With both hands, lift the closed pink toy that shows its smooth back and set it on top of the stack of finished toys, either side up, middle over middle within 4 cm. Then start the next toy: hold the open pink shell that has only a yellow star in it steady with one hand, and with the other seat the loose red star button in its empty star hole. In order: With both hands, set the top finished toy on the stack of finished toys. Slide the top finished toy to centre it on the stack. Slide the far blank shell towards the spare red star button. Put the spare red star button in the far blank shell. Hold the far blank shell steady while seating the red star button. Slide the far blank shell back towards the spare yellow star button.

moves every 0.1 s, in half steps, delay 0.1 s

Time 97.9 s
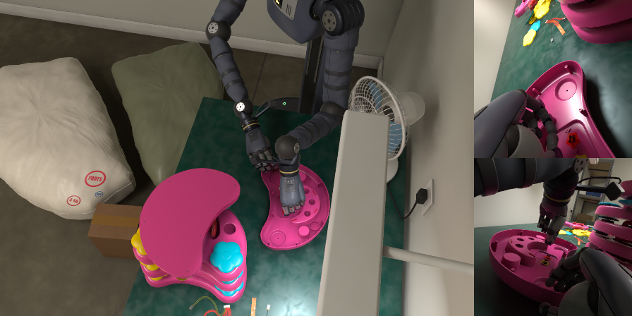C558 R523818445548576457493454412022t515529624i521565625m504566625r487571622l472568609e475767557 L533815401513599501499499600000t517460606i520449607m507456568r490459560l478460555e577794482

hold
Rr500497500l501500500
R500498500t500495501i500505500m500505501r501503500l501506500
R500490500t500487500i500514500m501515500r501511500l501512500 Lt500502500i499497500m500500501r500500502l501501501
R502480501t500487500m501515500r501512500l500513500 Lt500509502i499488501m500500504l501501503
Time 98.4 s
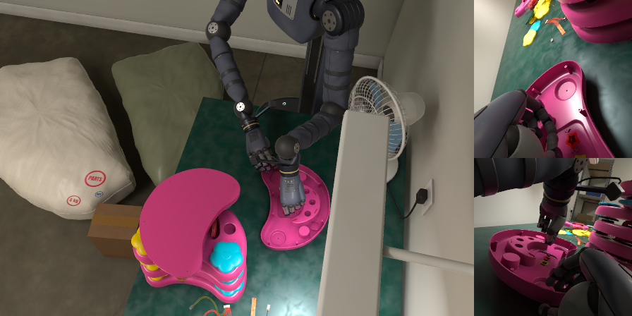C558 R523818445548576457493454412029t515525624i521568626m504569626r488569622l472572609e475767557 L533815401513599501499499600000t517460606i520449607m507456568r490459560l478460555e577794482

R499472502m500510499r500509499l501512499 Lt500513500i498483500m500500505r500500502l500501504
R495466504m500502500l501508499 Lt500512501i498486500m500501504r500500502
R479464515500506500500m499499500r499501500l500501500 L500498500m500500502r500500502l500500502
R457464533501512498500m500498500l499497501e449486537 L500494500t500503500r500500502
R431468554500518497500l499496501e434494563 L499492502t500500499i500501500
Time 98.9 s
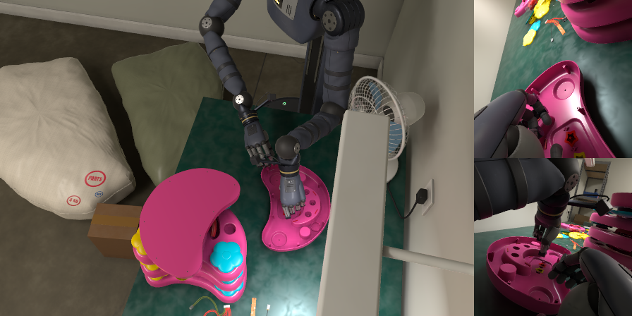C558 R520810447547576455490454412051t515514624i521579626m504580625r487580621l473585609e469763559 L533815401513599501499499600016t517475607i517431608m507457574r490459564l478461559e577794482

R413470568500522497500m500499500e432502584 L499492502i500501500r500501501
R406470575500522497500e436502595 L500494500r500501501
R405468577498522499500e444494598 L500494500r500501501
R406466578500524500500e450488597 L502496501
R406464578500524500500e455484596 L502496501
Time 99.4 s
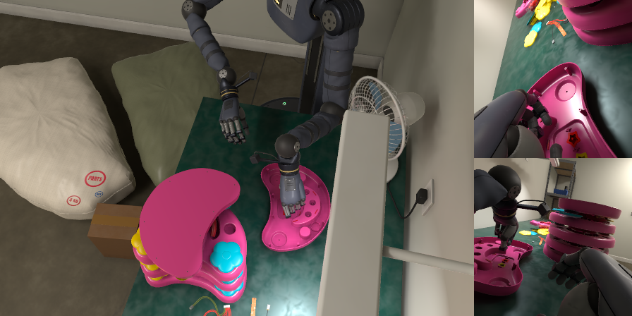C558 R496801466538575446472454416050t515514624i521579626m504579625r487580622l472582610e452762581 L533813401513599501499500600016t517474606i517431608m507456574r490460566l478461560e577794482

R408462576500524500500 L500496500
R413464573502524501500 L500494500
R427470560502522501500 L500494500
R440478548502518501500 L500494500
R458486534502514501500
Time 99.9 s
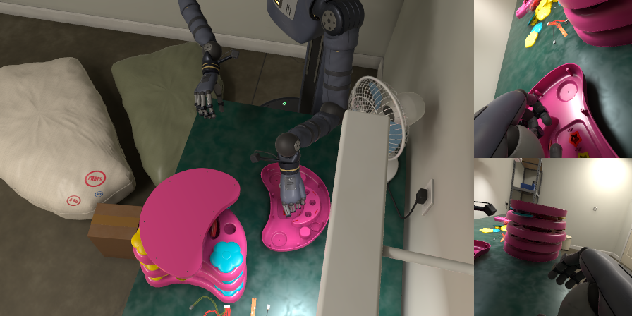C558 R473791485524576440454454424050t515514624i521579626m504579625r487580622l472582610e443757605 L533811401513599501499499600015t517474606i517431608m507456574r490460566l478461560e577794481

R474490523502510501500e495488524 L500496500
R487496511e497492510
Re498498503
hold
hold
